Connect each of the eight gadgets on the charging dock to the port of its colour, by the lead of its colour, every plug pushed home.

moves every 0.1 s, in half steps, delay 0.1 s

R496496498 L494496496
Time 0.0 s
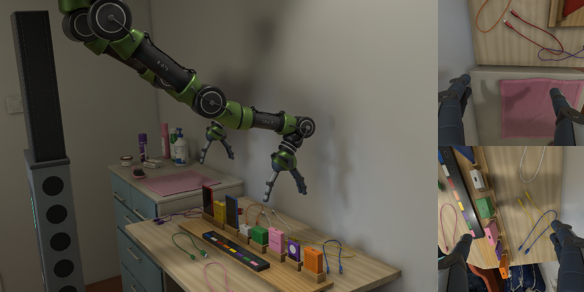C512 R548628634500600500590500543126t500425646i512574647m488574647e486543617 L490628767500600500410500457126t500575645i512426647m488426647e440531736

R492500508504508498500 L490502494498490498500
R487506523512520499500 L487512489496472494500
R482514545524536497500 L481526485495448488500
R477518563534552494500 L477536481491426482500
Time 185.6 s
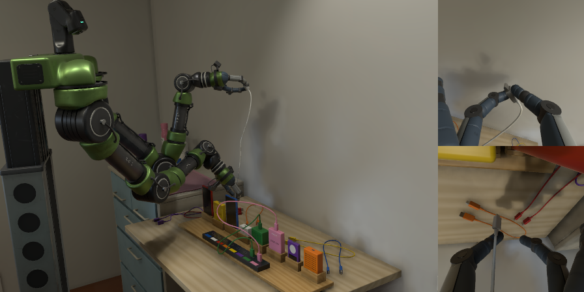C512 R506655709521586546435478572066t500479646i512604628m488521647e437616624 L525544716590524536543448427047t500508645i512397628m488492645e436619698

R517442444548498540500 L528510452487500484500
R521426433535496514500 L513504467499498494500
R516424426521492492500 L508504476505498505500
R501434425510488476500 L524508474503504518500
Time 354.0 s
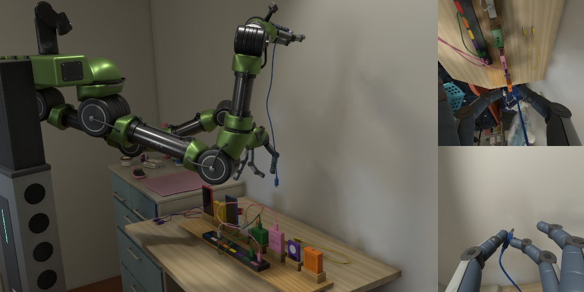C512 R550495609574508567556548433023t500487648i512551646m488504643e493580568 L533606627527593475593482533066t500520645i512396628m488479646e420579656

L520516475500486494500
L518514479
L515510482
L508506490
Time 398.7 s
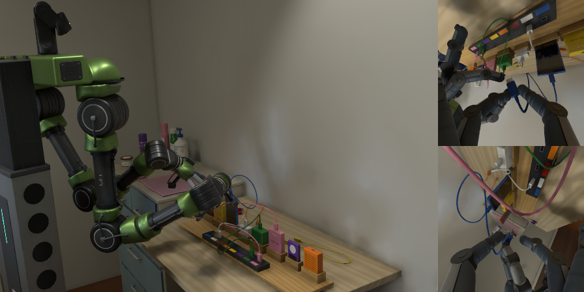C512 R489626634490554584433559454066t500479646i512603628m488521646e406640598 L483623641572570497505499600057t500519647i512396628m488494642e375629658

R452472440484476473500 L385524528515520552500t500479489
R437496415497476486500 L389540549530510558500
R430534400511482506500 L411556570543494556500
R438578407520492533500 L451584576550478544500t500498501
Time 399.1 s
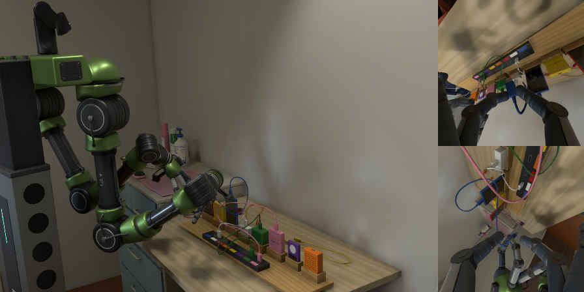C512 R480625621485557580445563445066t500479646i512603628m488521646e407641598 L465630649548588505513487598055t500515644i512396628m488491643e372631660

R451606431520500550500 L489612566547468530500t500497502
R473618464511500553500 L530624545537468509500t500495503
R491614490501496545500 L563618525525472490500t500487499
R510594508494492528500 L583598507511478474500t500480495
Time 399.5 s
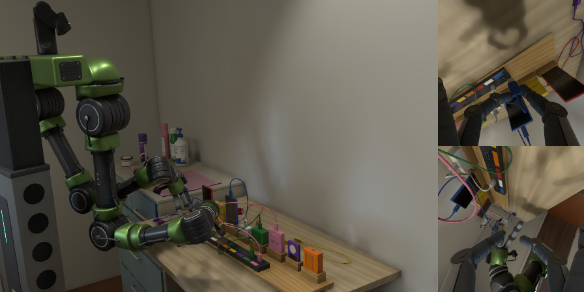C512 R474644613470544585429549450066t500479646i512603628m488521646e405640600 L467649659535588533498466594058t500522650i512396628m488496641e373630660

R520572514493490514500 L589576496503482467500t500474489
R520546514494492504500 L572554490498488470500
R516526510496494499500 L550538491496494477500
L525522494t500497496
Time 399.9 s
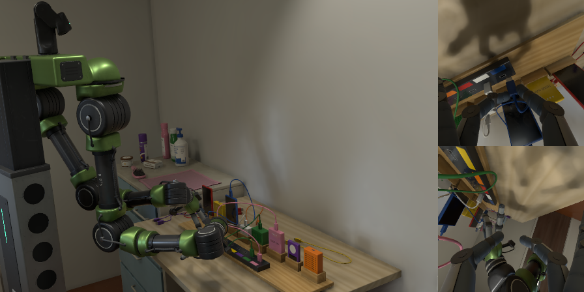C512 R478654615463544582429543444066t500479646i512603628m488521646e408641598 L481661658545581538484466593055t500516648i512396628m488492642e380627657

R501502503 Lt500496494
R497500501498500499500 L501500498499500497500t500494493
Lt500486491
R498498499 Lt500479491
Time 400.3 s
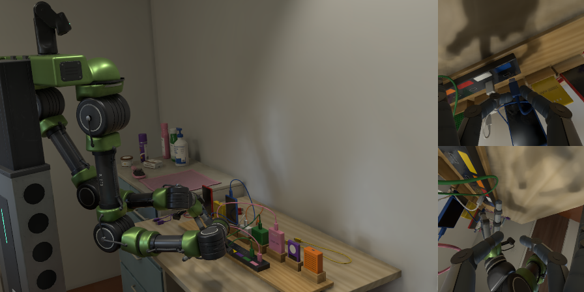C512 R478654615463545581430543444066t500479646i512603628m488521646e409641598 L482662658547580537483467593058t500521645i512396628m488497640e380626657

Lt500475491
hold
hold
hold
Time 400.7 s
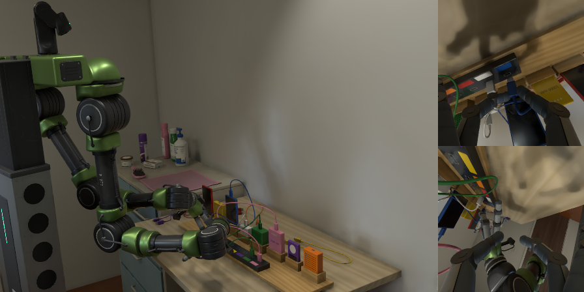C512 R478654615463545581430543444066t500479646i512603628m488521646e409641598 L482662658548580537483467593055t500516644i512396628m488492641e380626657

L504506499495492496500
L510512497489484494500
L510516497489484496500
L505518498
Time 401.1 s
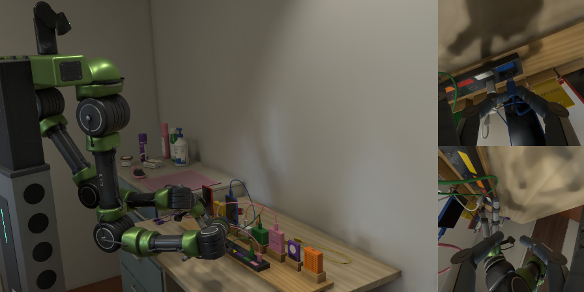C512 R478654615463545581430543444066t500479646i512603628m488521646e409641598 L484664657547580537476472593055t500516644i512396628m488492642e383625656

L500514500
R497498501 L498512499
L498508499501492498500
L500508500501490498500
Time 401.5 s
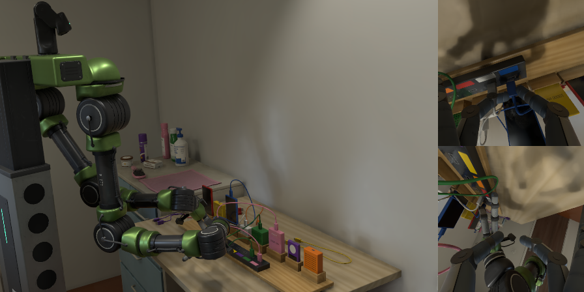C512 R478654615463545581430543444066t500479646i512603628m488521646e409641598 L484666657546581537474473593055t500516644i512396628m488492641e384624656

L497512501500502500500
L496516501499520502500
L495518502499516502500
L496520501499502502500
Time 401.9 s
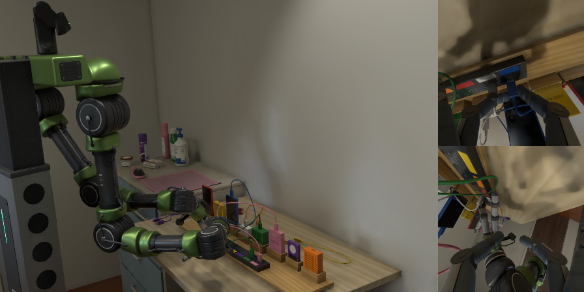C512 R478654615463545581430543444066t500479646i512603628m488521646e409641598 L484666657549580535478473594055t500517644i512396628m488493641e382625657

L497520501499492502500
hold
L497518501
hold
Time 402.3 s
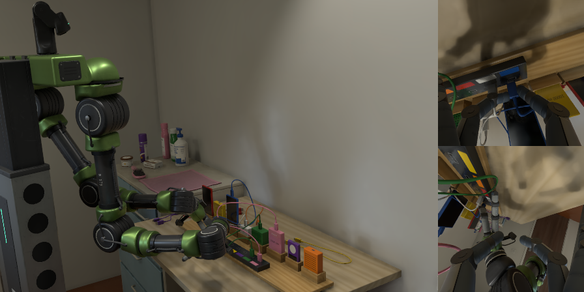C512 R478654615463545581430543444066t500479646i512603628m488521646e409641598 L484666657548580537474473593056t500517644i512396628m488493641e383624656

hold
L497510501
L497502501
L497498501
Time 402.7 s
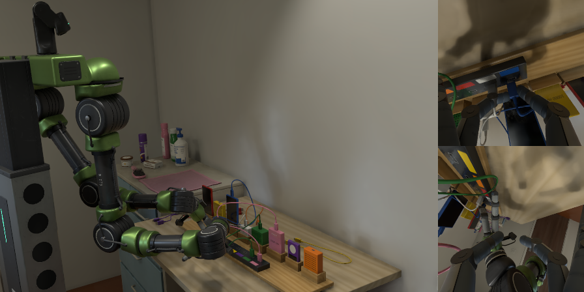C512 R478654615463545581430543444066t500479646i512603628m488521646e409641598 L484666657547580537474473593056t500517644i512396628m488493641e384624656

L499496502
L496496505
L494496504
L494500504
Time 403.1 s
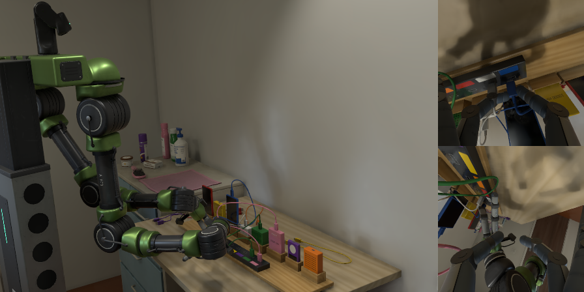C512 R478654615463545581430543444066t500479646i512603628m488521646e409641598 L484665657547581536475473593055t500516644i512396628m488492642e383624656

L495502502
L497506501500492500500
L497508501500490500500
L497512501500502500500
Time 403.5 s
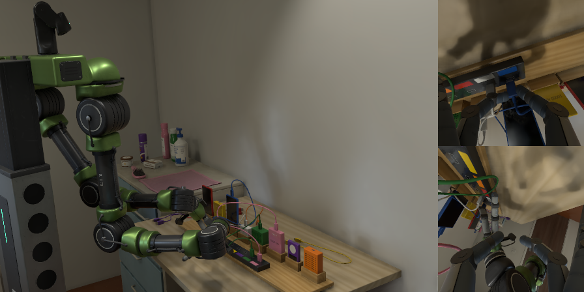C512 R478654615463545581430543444066t500479646i512603628m488521646e409641598 L484666658546580538472473592055t500516644i512396628m488492642e384624656

L495516502499518502500
L495518502499516502500
L496520501499502502500
L497520501501494503500
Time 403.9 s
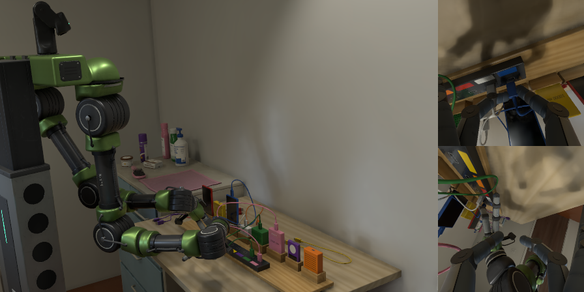C512 R478654615463545581430543444066t500479646i512603628m488521646e409641598 L483666658549580535477473594055t500516644i512396628m488492641e382625657

hold
hold
hold
hold
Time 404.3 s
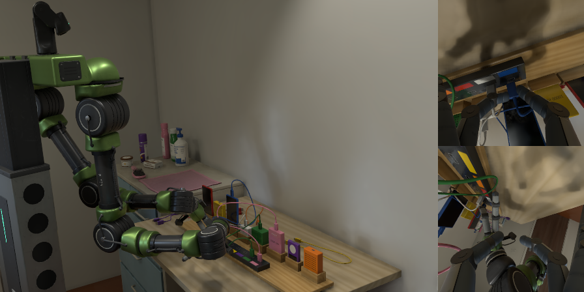C512 R478654615463545581430543444066t500479646i512603628m488521646e409641598 L483666658548580537475472593055t500517644i512396628m488492641e383624656

L497508503
L497500501
L497494501
L499488502
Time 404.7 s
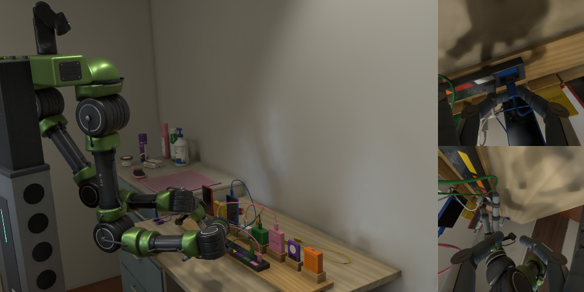C512 R478654615463545581430543444066t500479646i512603628m488521646e409641598 L483666658547580536475472593055t500516644i512396628m488492642e383625656

L497484501
L497480501
hold
hold
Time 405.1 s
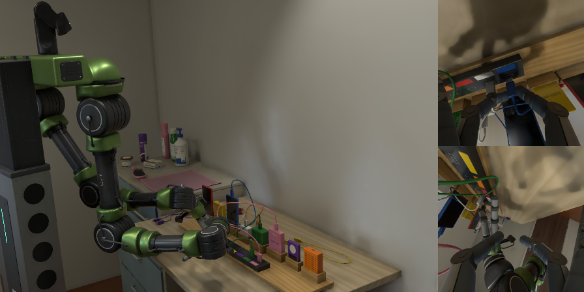C512 R478654615463545581430543444066t500479646i512603628m488521646e409641598 L483663658547581536475472593055t500515644i512396628m488491642e383625657

L498496499
hold
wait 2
L497506501503496499500
L499512504503494499500
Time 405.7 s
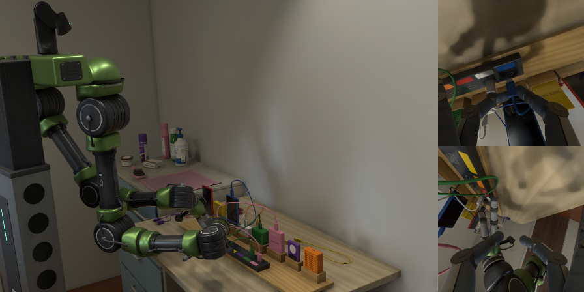C512 R478654615463545581430543444066t500479646i512603628m488521646e409641598 L483663658546581537475472593055t500515644i512396628m488491642e383624656

L499514504503494499500
L499512502502496501500
L498508499500490500500
L498508499500488500500
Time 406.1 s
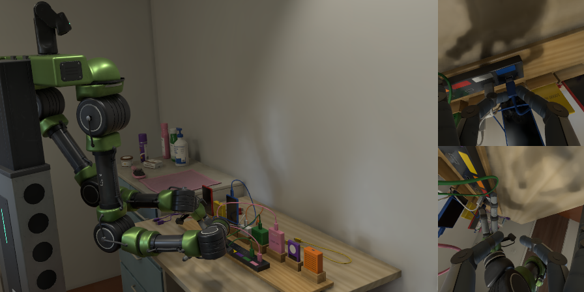C512 R478654615463545581430543444066t500479646i512603628m488521646e409641598 L484665658545580539472471592055t500515644i512396628m488491642e384624656

L498508499500502500500
L496510501500520500500
L495514502500516500500
L497514501500502500500
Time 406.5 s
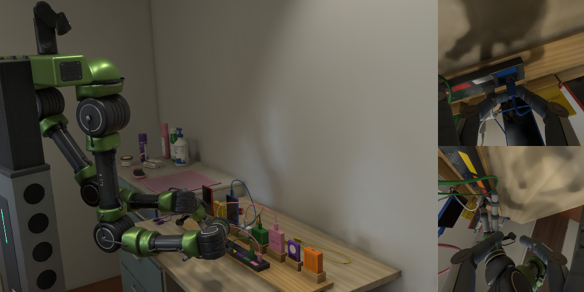C512 R478654615463545581430543444066t500479646i512603628m488521646e409641598 L483666658547580538475471592055t500516644i512396628m488492642e383625656

L500512500499492502500
hold
hold
hold
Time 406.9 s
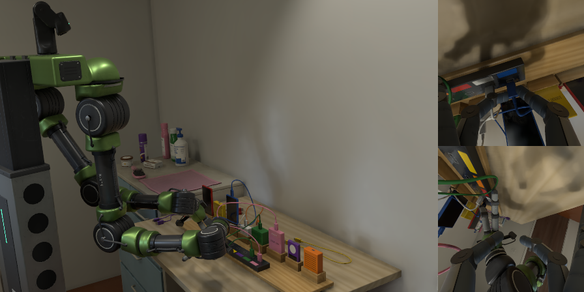C512 R478654615463545581430543444066t500479646i512603628m488521646e409641598 L484667658546580539472471592055t500516644i512396628m488492641e384623656

L499512502500496500500
L499516502
L497518501499502502500
L495522502499508502500
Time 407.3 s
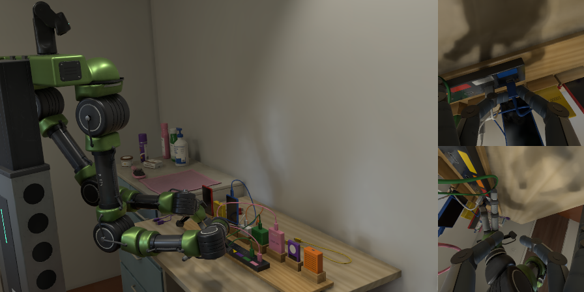C512 R478654615463545581430543444066t500479646i512603628m488521646e409641598 L484667658546579540471471591055t500516644i512396628m488492641e385623655

L497522503499504502500
L499520502499498502500
hold
hold
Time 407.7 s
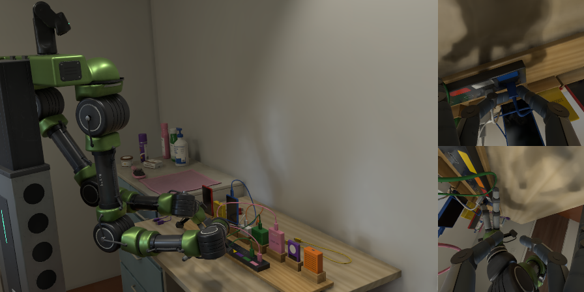C512 R478654615463545581430543444066t500479646i512603628m488521646e409641598 L484668658546579540471471591055t500517644i512396628m488492641e385623655

L497508501
L497502501
L497500501499502502500
hold
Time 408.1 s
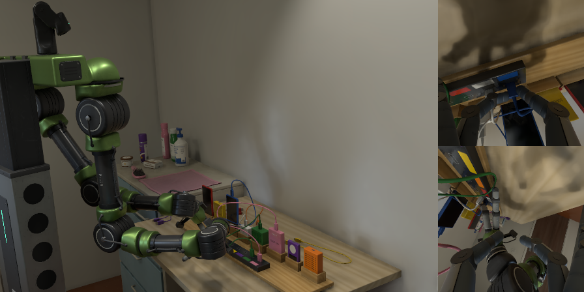C512 R478654615463545581430543444066t500479646i512603628m488521646e409641598 L484668658546580540472471591055t500516644i512396628m488492641e384623656

L497502501
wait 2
Lt500509502m500486501
Lt500513503m500487500
Lt500516503m500488499
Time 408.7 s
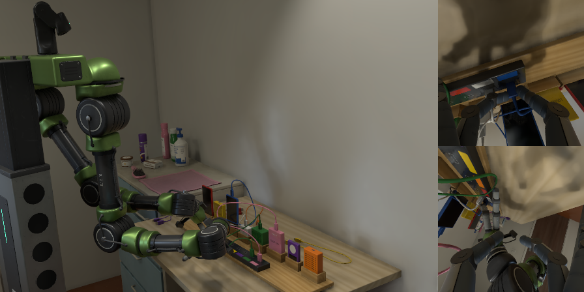C512 R478654615463545581430543444066t500479646i512603628m488521646e409641598 L483668658546580539472471592059t500519645i512396628m488489641e384624656

Lt500507501m500485500
Lt500496499m500484502
Lt500492499m500485505
Lt500493499m500494505
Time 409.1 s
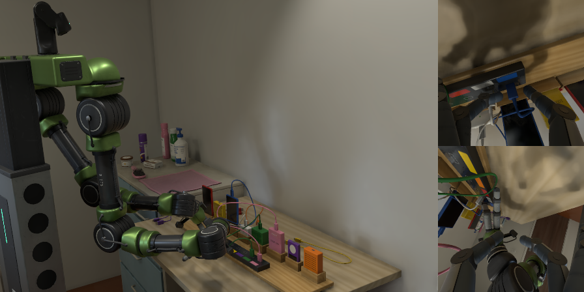C512 R478654615463545581430543444066t500479646i512603628m488521646e409641598 L483669658546580539472471592073t500527646i512396628m488478640e384624656

Lt500496499m500503504
Lm500509503
Lm500511503
Lm500511500
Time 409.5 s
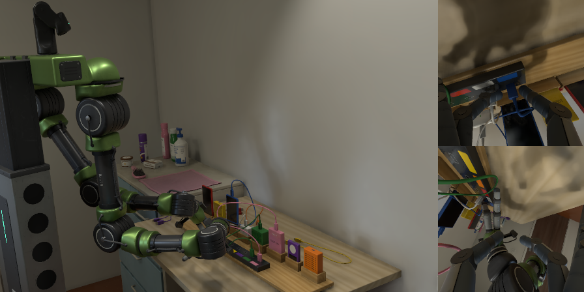C512 R478654615463545581430543444066t500479646i512603628m488521646e409641598 L483669658546580539473471592065t500521645i512396628m488483644e384624656

Lm500507498
Lm500499496
Lm500489498
Lm500490497
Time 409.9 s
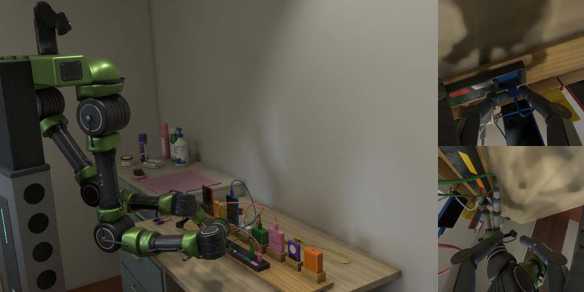C512 R478654615463545581430543444066t500479646i512603628m488521646e409641598 L484669658546580539472471592061t500521645i512396628m488490642e384624656

R497496497 L489488496497500501500m500488498
R495492490500502500500 L477474487495502502500m500486500
R495484479498506499500 L460450481487506506500m500491503
R490474469498510499500 L445430476478512507500m500503504
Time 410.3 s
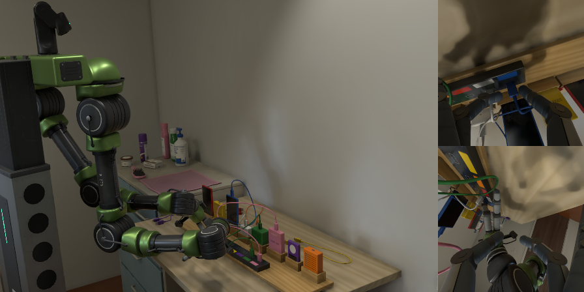C512 R478654615463545581429543444066t500479646i512603628m488521646e409641598 L482667657545581538473472592067t500521645i512396628m488478640e383624656

R488466462498514499500 L437410475472520507500m500510503
R487464459500516500500 L434400478467524503500m500510503
R488468462500516500500 L436390483467528498500m500505503
R491470467499516502500 L436382489465530491500m500502502
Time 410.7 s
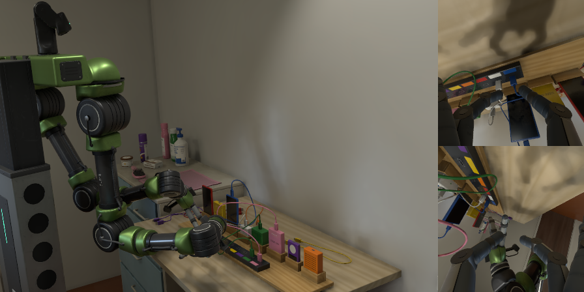C512 R477648608471546584425543450066t500479646i512603628m488521646e408641599 L471651652546587518485488598065t500521645i512396628m488482645e373631661

R491474473499516502500 L437374496465530485500
R493478478501516503500 L439366503464528476500
R494484487503514503500 L445362516463520467500
R498490495505512504500 L451358529458510459500
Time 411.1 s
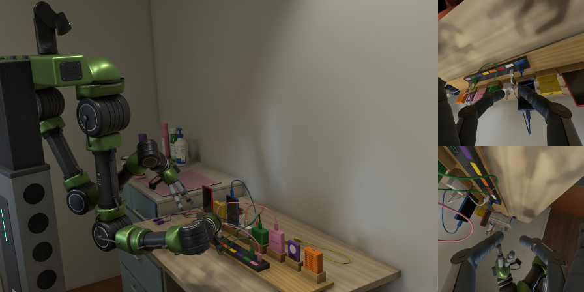C512 R476645604477546586420542457066t500479646i512603628m488521646e407641600 L463633651553584494500507600065t500521645i512396628m488483646e367634664

R500498506507506505500 L469368550451490452500
R498506516509500505500 L490386575443468452500
R496512524509494505500 L510420600437446456500
R493514525507490505500 L525456618436432464500
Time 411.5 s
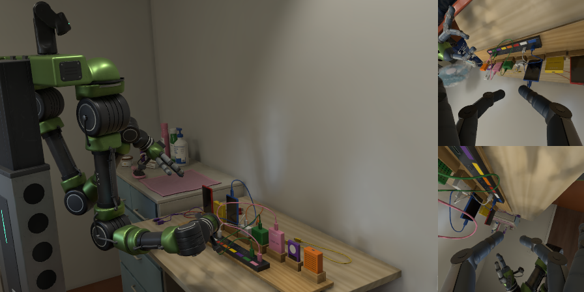C512 R476644604480541589417541462066t500479646i512603628m488521646e405640601 L458607660577559475501538593065t500521645i512396628m488483646e363636672

R491512524505488504500 L527488629440424472500
R488508521503486503500 L526512637444420478500
R488504517503488503500 L517530640447420481500
R489502513501488503500 L507540643450420484500
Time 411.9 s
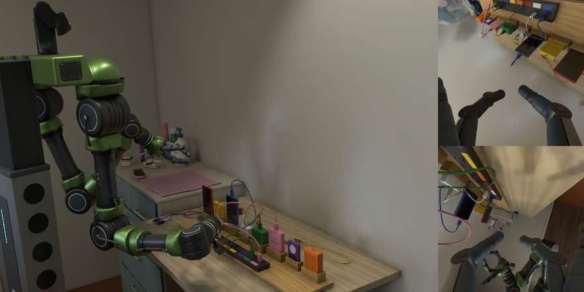C512 R475646609472538588419540457066t500479646i512603628m488521646e405640600 L463605683592539496474569567065t500521645i512396628m488483646e361637677

R491502512501490503500 L497546642453418483500
R495502509499492502500 L489548641456418482500
R499502508 L482542632461420477500
R505502508497500503500 L479532620465426474500
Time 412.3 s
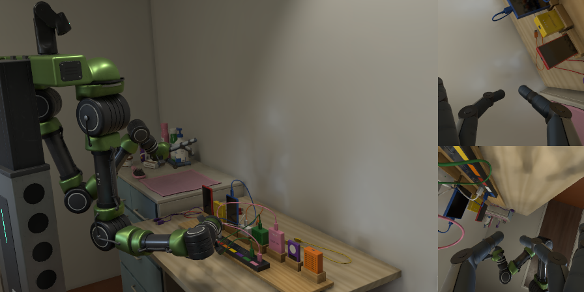C512 R474647610467537587421539453066t500479646i512603628m488521646e406640600 L463613708590533530459587528065t500521645i512396628m488483646e357638681

R512502509495504502500 L483518594472438473500
R514504507495508502500 L490506567480454473500
R513504505 L494498538488470481500
hold
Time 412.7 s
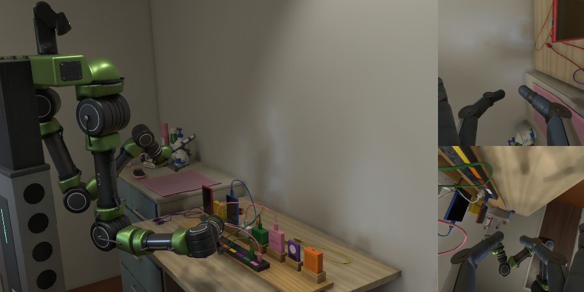C512 R476648612468539587419537454066t500479646i512603628m488521646e406640600 L461616724580527554468595500065t500521645i512396628m488483646e356638682

hold
R497498501 L497498501
hold
hold
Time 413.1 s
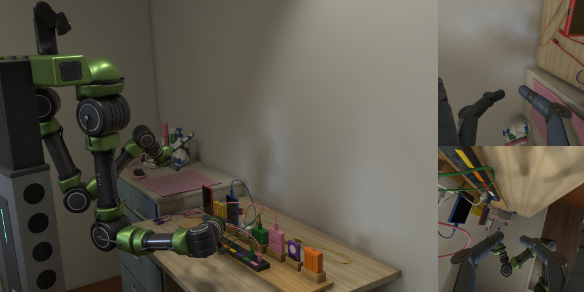C512 R477648612469539587419537454066t500479646i512603628m488521646e406640600 L461615726578525557471596497065t500521645i512396628m488483646e356638682

hold
R498498499 L498498499
R498488499e500488500 L498488499e500490500
R498472499e500472500 L498472499e500472500
R498452499e500456500 L497452501e500456500
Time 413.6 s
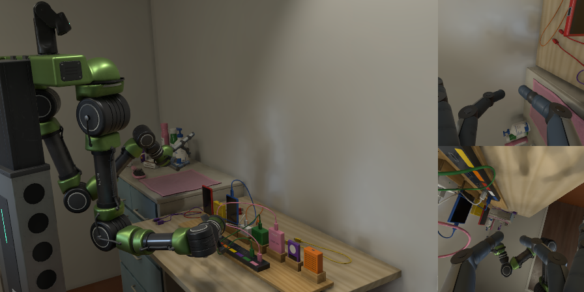C512 R476647612469539587419537455066t500479646i512603628m488521646e406640600 L461615726578525557471596497065t500521645i512396628m488483646e356638682

R498438499e500448500 L496438501e504448501
R498434499e500446500 L496434501e506446502
R497438501e500446500 L498438499e504446501
R497446501e499446502 L498446499e500446500
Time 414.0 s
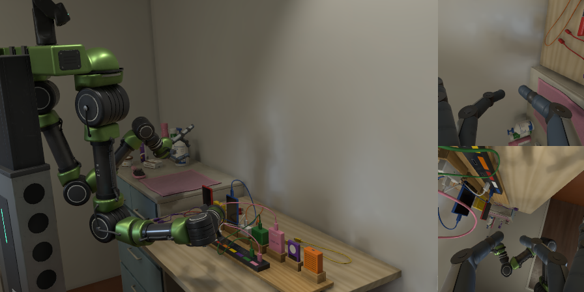C512 R477637612469539587419537455066t500479646i512603628m488521646e406630600 L461605726578525557471596497065t500521645i512396628m488483646e357627682

R497458501e497446501 L498458499e492450499
hold
R496490499
hold
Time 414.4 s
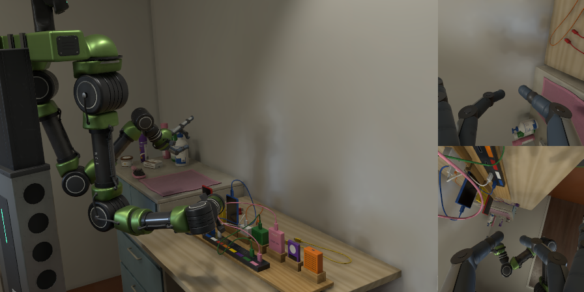C512 R477631612469539587419537455066t500479646i512603628m488521646e406623600 L461598726578525557471596497065t500521645i512396628m488483646e356621682

hold
hold
hold
B500500499
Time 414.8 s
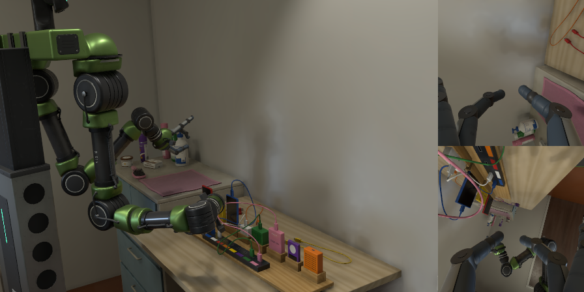C512 R477631612469539587419537455066t500479646i512603628m488521646e406623600 L461598726578525557471596497065t500521645i512396628m488483646e356621682

B501499492
B503497478
B506494463
B507492450
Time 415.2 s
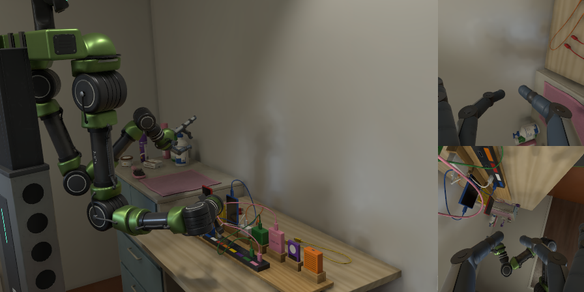C512 R477630605474539588416537459066t500479646i512603628m488521646e406623597 L468598720581525553471596499065t500521645i512396628m488483646e361621682

B508491440
B509490432
B511489427
B510489425
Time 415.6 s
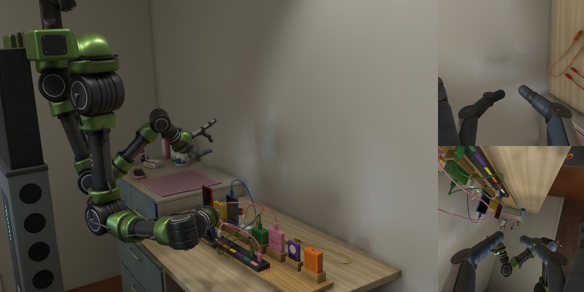C512 R477630582492539592410537476066t500479646i512603628m488521646e406623587 L490598695590525536471596505065t500521645i512396628m488483646e378621679

B510490428
B509490434
B508491442
B506493453
